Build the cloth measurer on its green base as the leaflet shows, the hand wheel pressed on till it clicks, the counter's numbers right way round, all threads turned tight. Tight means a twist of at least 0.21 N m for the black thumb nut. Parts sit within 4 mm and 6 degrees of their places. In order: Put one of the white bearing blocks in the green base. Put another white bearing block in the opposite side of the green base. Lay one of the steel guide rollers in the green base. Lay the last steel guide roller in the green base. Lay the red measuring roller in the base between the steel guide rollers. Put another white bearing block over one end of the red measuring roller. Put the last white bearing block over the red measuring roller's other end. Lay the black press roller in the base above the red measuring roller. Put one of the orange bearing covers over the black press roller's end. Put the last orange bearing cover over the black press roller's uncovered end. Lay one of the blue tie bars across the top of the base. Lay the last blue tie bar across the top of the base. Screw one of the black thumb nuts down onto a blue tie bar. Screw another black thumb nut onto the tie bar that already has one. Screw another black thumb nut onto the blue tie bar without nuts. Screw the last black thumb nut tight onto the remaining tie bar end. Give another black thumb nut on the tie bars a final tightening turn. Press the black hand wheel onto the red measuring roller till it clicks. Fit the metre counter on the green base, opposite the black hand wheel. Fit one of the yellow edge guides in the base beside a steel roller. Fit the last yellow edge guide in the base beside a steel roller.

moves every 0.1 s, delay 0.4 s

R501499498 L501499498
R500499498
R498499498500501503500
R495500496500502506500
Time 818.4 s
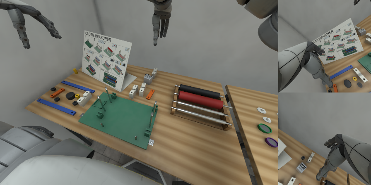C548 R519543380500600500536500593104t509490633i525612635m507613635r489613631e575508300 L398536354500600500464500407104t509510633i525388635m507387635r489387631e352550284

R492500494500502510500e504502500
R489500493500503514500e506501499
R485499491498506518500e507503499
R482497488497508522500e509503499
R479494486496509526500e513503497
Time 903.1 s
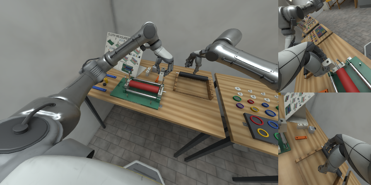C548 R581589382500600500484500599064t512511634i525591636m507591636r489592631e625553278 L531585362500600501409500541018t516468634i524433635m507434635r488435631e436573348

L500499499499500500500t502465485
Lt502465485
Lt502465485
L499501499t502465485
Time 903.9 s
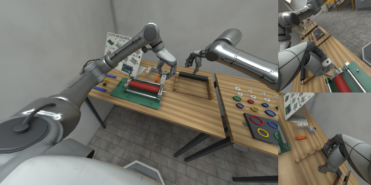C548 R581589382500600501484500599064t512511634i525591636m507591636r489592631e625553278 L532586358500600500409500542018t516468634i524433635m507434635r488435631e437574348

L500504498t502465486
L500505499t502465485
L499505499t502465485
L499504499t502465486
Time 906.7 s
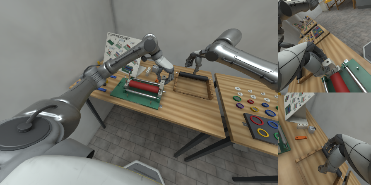C548 R581589382500600501484500599064t512511634i525591636m507591636r489592631e625553278 L532599358500600500409500541018t516468634i524433635m507434635r489435631e434583345

Lt500501500i500501500m500501500r500500501
L499500499i500499500m500499500r500499500
Lr500499500
Lt500499500i500499500m500499500r500499499
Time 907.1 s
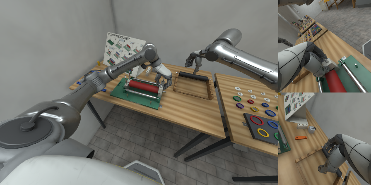C548 R581589382500600500484500599064t512511634i525591636m507591636r489592631e625553278 L532609358500600500409500541018t516468634i524433635m507434635r488435631e433587343

Lt500500499r500498500
Lt499504499i500496499m500495499r500495500
Lt499507499i500491499m500490499r500490500
Lt499507501i500490500m500489500r500489500
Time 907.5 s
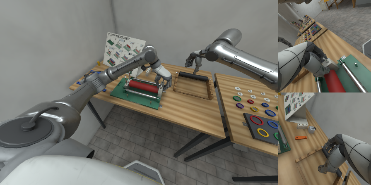C548 R581589382500600501484500599064t512511634i525591636m507591636r489592631e625553278 L532610358500600500409500541022t515470634i524431635m507432635r488433632e433588343

Lt499504501i500494501m500494501r500493500
hold
hold
Lt500499500
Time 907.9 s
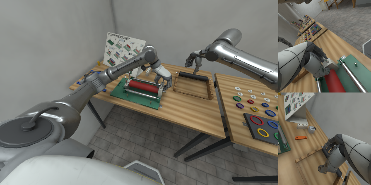C548 R581589382500600501484500599064t512511634i525591636m507591636r489592631e625553278 L532610358500600500409500541034t514475633i524425635m507425635r488426632e433588343

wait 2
Le498492503
L500499499e491474509
L500499499e488462512
Le490459511
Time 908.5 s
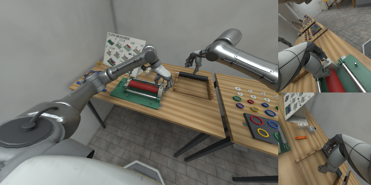C548 R581589382500600500484500599064t512511634i525591636m507591636r489592631e625553278 L532610358500600500409500541040t514477634i524421636m507421636r488421632e433588343

Le492459509
Le493460507
Le496465505
hold
